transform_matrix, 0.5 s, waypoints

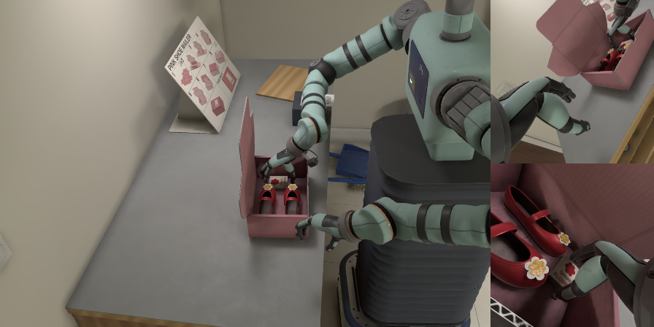R 450 45 26, 0 0 -100, 100 -2 0, 66, tips 13 0 105, 18 80 106, 3 79 106. L 359 368 136, 23 -11 -97, -87 41 -26, 50, tips 13 -8 104, 17 -71 106, 4 -71 105. Base. Camera 407 1034 937, 11 -76 -64, -99 -7 -8
right matrix: 0.018 1.000 0.000 0.450 1.000 -0.018 0.003 0.045 0.003 0.000 -1.000 0.026; gripper: 0.066; thumb: 0.013 0.000 0.105; index: 0.018 0.080 0.106; middle: 0.003 0.079 0.106
left matrix: -0.430 -0.873 0.230 0.359 -0.903 0.414 -0.114 0.368 0.004 -0.257 -0.967 0.136; gripper: 0.050; thumb: 0.013 -0.008 0.104; index: 0.017 -0.071 0.106; middle: 0.004 -0.071 0.105
base: 0.000 0.000 0.000

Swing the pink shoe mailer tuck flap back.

right matrix: 0.019 1.000 0.000 0.447 1.000 -0.019 0.002 0.044 0.002 0.000 -1.000 0.057; gripper: 0.067; thumb: 0.013 0.001 0.105; index: 0.018 0.079 0.106
left matrix: -0.430 -0.873 0.230 0.359 -0.903 0.415 -0.113 0.368 0.003 -0.256 -0.967 0.136
